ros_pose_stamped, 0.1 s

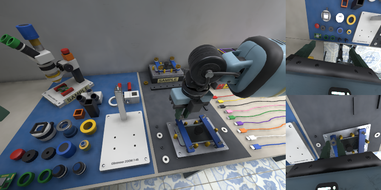R 447 -152 78, 0 1 -100, 11 -99 -1, 21. L 335 300 264, 1 1 -100, 0 -100 -1, 110. Base. Camera 223 -2 413, 71 -2 -71, -3 -100 0
right_pose: {position: {x: 0.4467, y: -0.1524, z: 0.0782}, orientation: {x: -0.998, y: -0.055, z: -0.001, w: 0.003}}
right_gripper: {position: 0.0207}
left_pose: {position: {x: 0.3347, y: 0.2998, z: 0.2643}, orientation: {x: -1.000, y: -0.001, z: -0.005, w: 0.004}}
left_gripper: {position: 0.1100}
base: {forward: 0.0000, left: 0.0000, turn_left: 0.000}

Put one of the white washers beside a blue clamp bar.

right_pose: {position: {x: 0.4467, y: -0.1524, z: 0.0732}, orientation: {x: -0.998, y: -0.055, z: -0.001, w: 0.004}}
right_gripper: {position: 0.0109}
left_pose: {position: {x: 0.3345, y: 0.2999, z: 0.2643}, orientation: {x: -1.000, y: -0.001, z: -0.005, w: 0.004}}
